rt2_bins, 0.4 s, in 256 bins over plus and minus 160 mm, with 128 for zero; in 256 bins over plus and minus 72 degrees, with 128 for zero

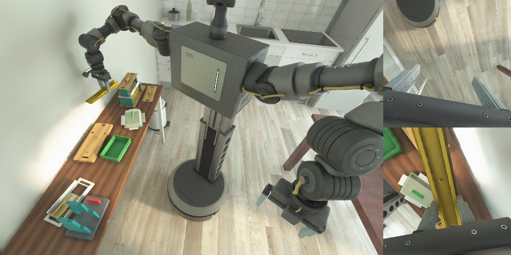R 255 -658 244, 0 0 -100, 26 -97 0, 39. L 377 480 432, 0 0 -100, 0 100 0, 110. Base. Camera 671 379 936, -55 -42 -72, -64 76 5

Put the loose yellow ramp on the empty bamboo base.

0 163 198 112 127 129 67 187 128 128 128 128 128 128 0 128 128 128
